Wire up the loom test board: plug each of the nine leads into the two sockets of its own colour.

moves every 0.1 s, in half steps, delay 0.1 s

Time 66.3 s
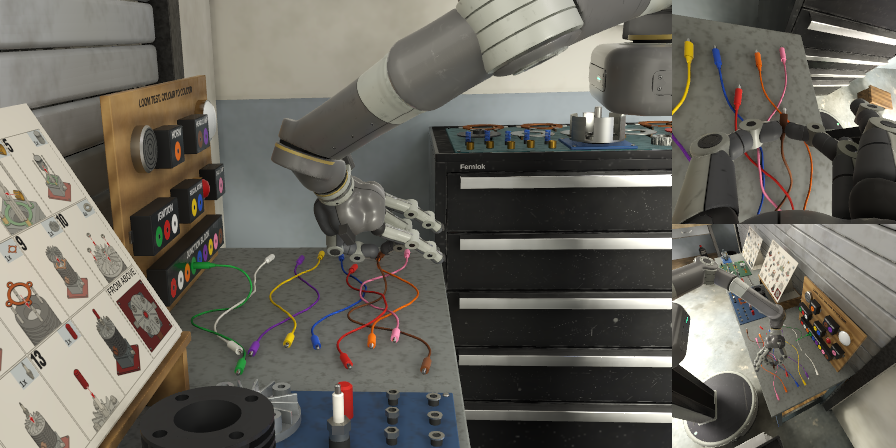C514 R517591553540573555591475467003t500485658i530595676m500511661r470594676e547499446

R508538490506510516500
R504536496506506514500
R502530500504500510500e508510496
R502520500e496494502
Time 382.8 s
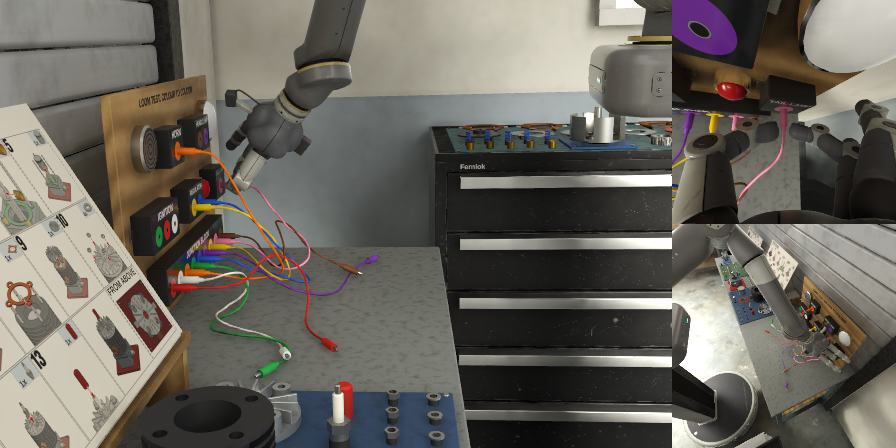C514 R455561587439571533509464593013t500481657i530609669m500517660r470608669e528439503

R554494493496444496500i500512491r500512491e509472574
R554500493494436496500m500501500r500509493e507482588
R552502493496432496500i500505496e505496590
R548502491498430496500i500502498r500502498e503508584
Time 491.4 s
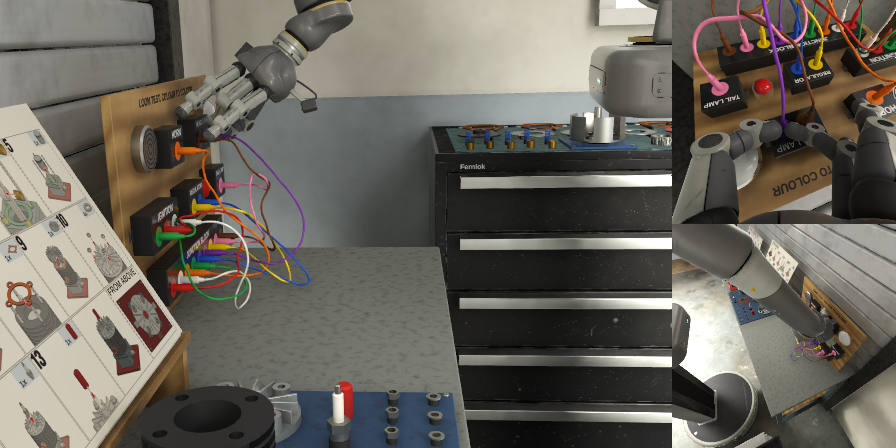C514 R448540569432571480489464407003t500485659i530597676m500512661r470595676e559418561

Rt500495500m500505500
R502498498t500494499i500514492m500507499r500514492
R506494500t500497499i500517490m500504499r500520489
R512486502i500516490r500522486
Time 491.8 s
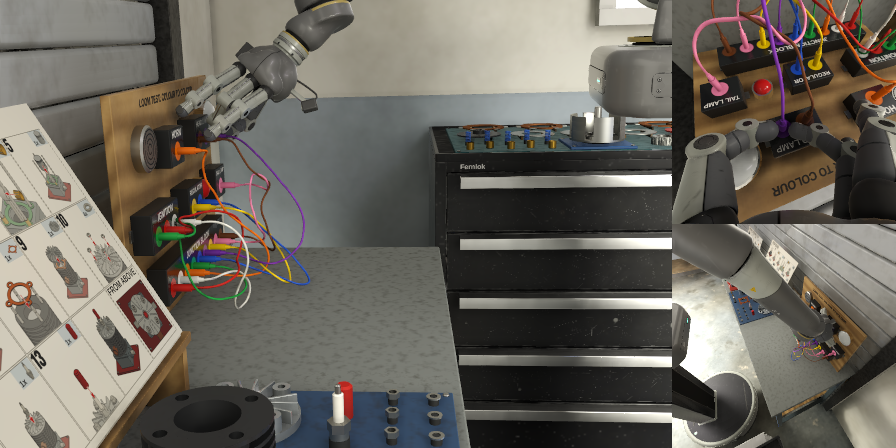C514 R449539569432571480489464407015t500480658i530607671m500518661r470606671e559417561

R520476504i500514490r500517488
R526470500i500512490r500511491
R528480482i500510492
R525494460
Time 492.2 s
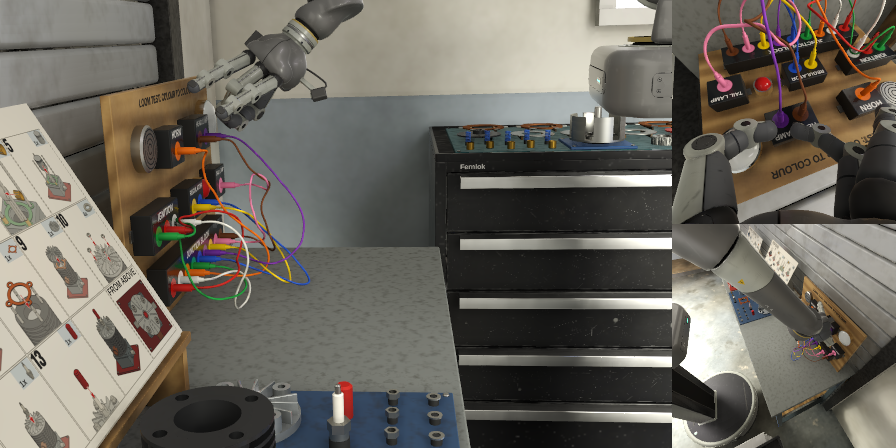C514 R454534568432571480489464407015t500479658i530622659m500518660r470623659e564412558

R517510438
R515522420r500501499
R517530412
R517530410
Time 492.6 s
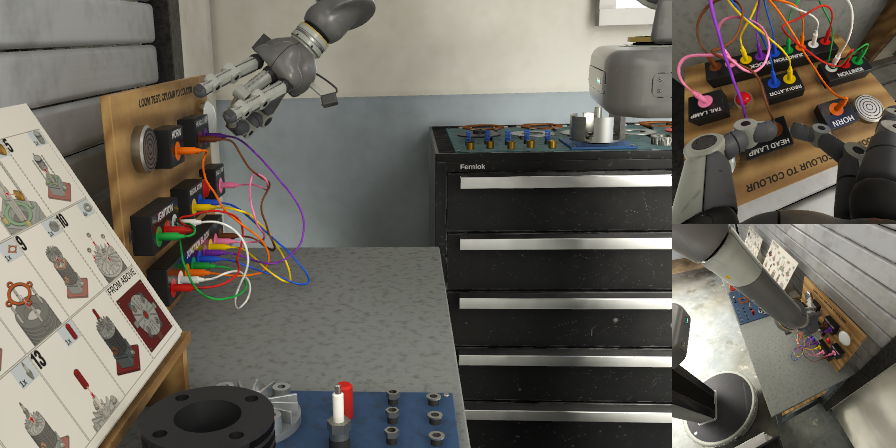C514 R458538552432571481489464407015t500479658i530625657m500518660r470624657e564410556

R517532404
R517534398
R515534404
R513528418
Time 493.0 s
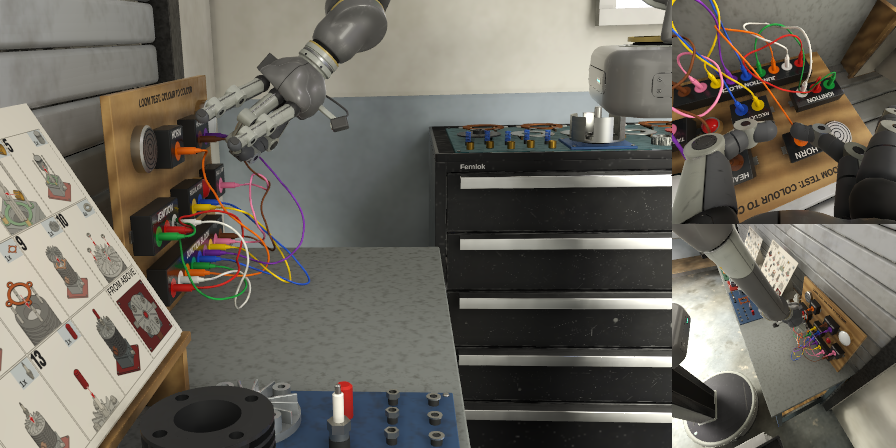C514 R462545530432571480489464407015t500479658i530624657m500518660r470624657e556410543

R507528434
R497530448
R482532462
R468534474
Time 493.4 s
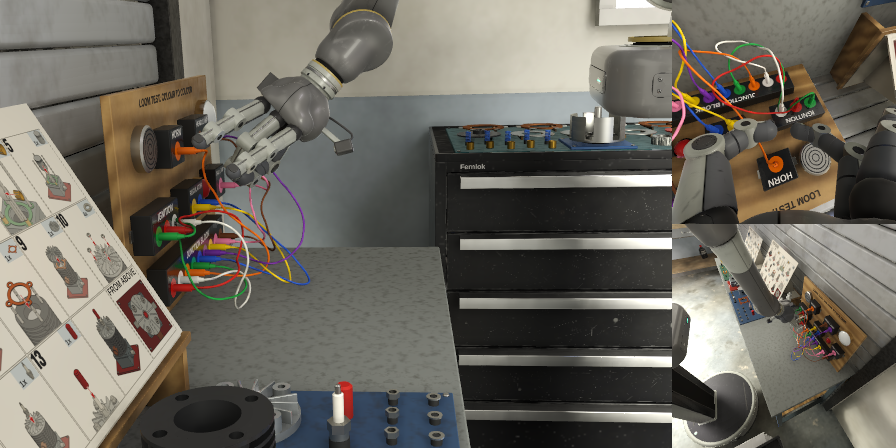C514 R461552518432571480489464407015t500479658i530624657m500518660r470624657e549413534

R460536487
R458534497
R466526502
R478516502
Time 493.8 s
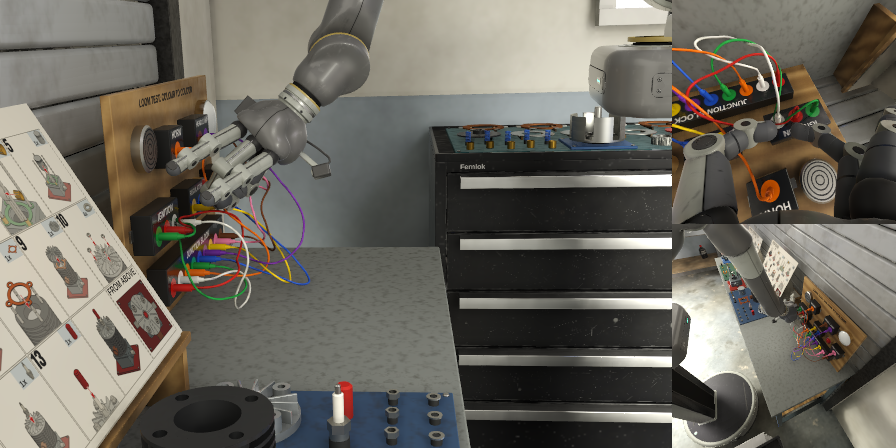C514 R452559517432571480489464407015t500479658i530624657m500518660r470624657e541421533

R488508500
hold
hold
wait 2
R496508504
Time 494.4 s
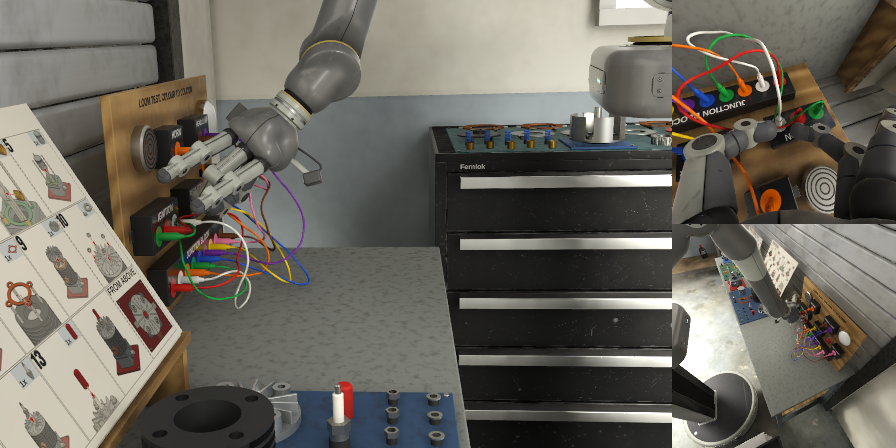C514 R451561517432571480489464407015t500479658i530624657m500518660r470624657e540422533

R492516506
R486518504
R484514502
R484508500
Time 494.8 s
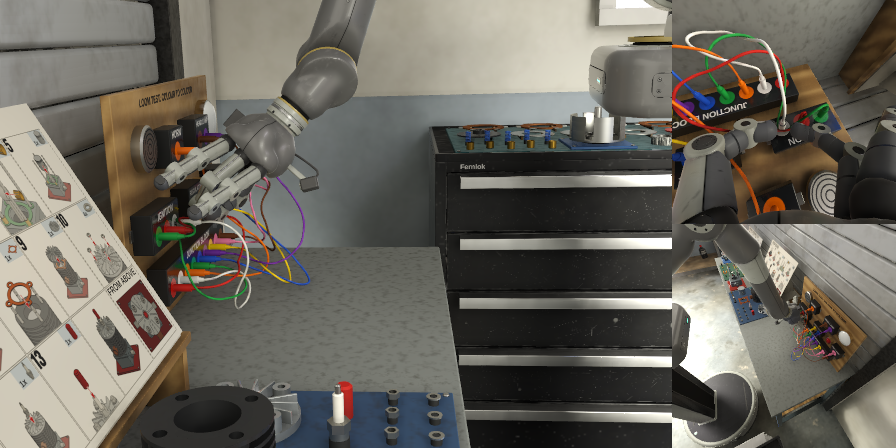C514 R448564517432571480489464407015t500479658i530624657m500518660r470624657e538426534

R486504502
R488502502
R492500500
hold
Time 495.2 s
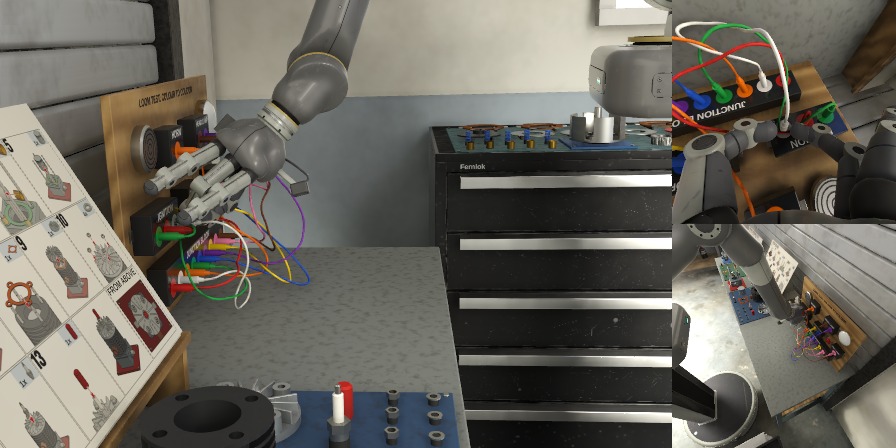C514 R445565518432571480489464407015t500479658i530624657m500518660r470624657e537428535

hold
Rt500504500m500495500
R500500502t500505500
Rt500505500m500495500
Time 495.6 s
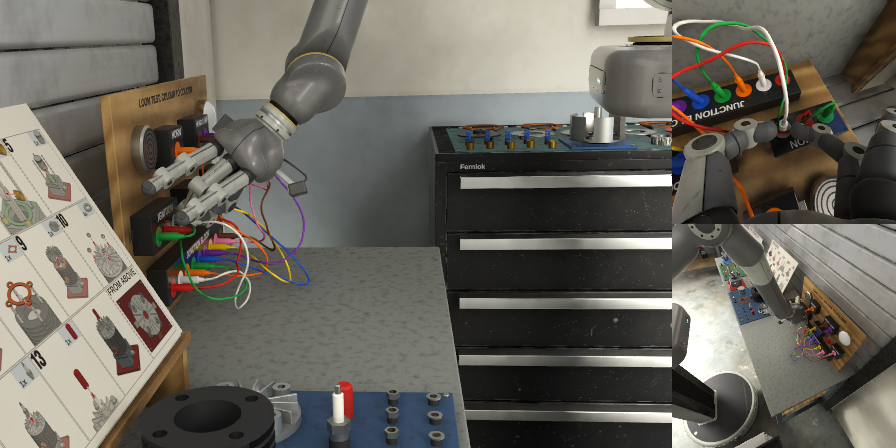C514 R445565517432571480489464407012t500481658i530624657m500516660r470624657e537428535

Rt500504500m500494500
Rt500504500m500495500
Rt500504500m500494500
Rt500500499m500498499
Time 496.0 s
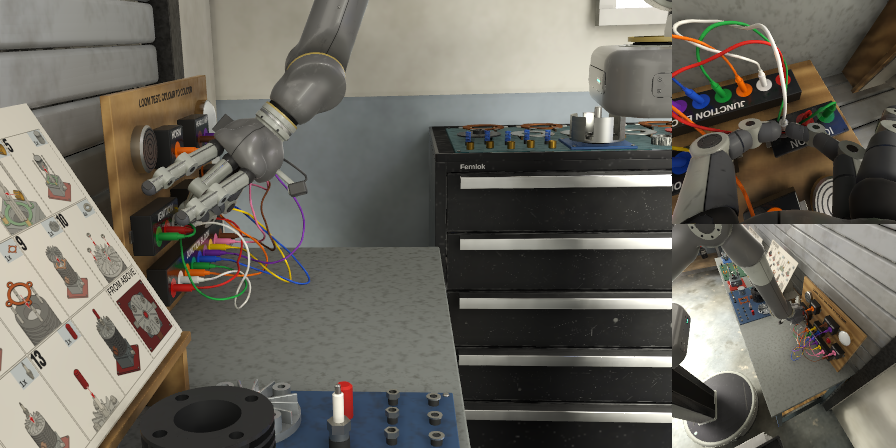C514 R445565518432571480489464407003t500485659i530624657m500511661r470624657e537428535

Rt500509494i500498502m500484490r500497503
Rt500518487i500495504m500471478r500493506
Rt500524483i500491507m500463469r500493506
Ri500492507r500492506
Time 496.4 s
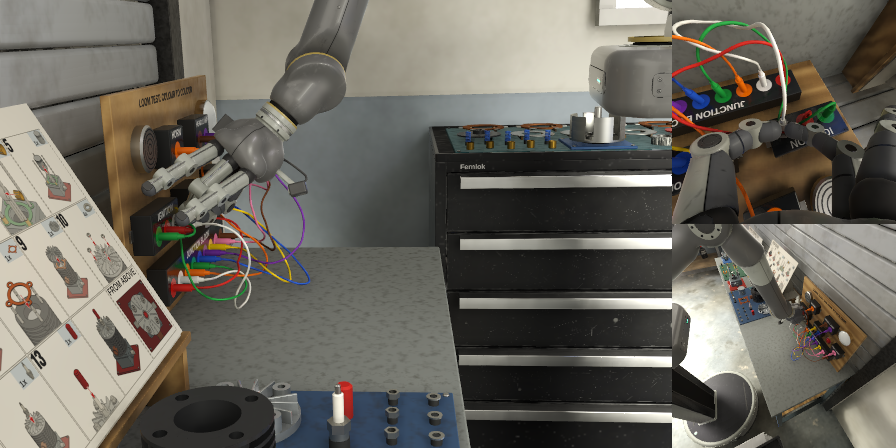C514 R445565518432571480489464407003t500485659i530621660m500511661r470621660e537428535

Rt500524482i500492506r500492506
Rt500525482i500492506m500463468r500492506
Ri500492505r500492505
Ri500492505r500492505
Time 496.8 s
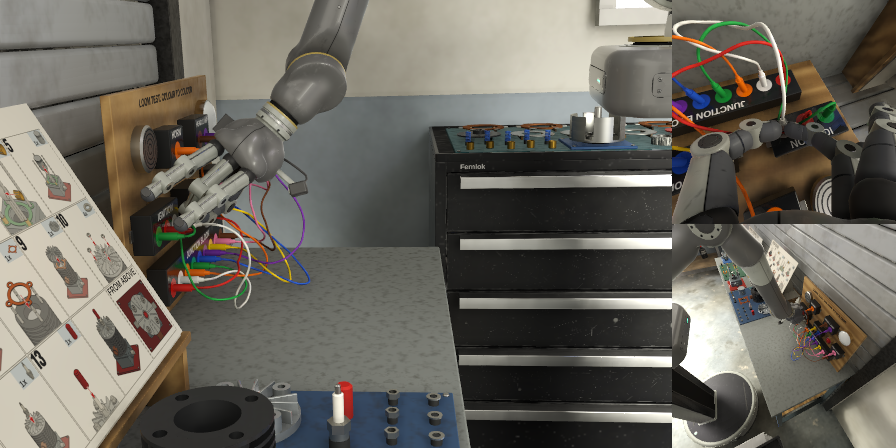C514 R445565518432571480489464407002t500485659i530611668m500511662r470612667e537427535

Rt500525481i500493504m500462467r500492505
Ri500492504r500492505
Rr500492504
Ri500494503
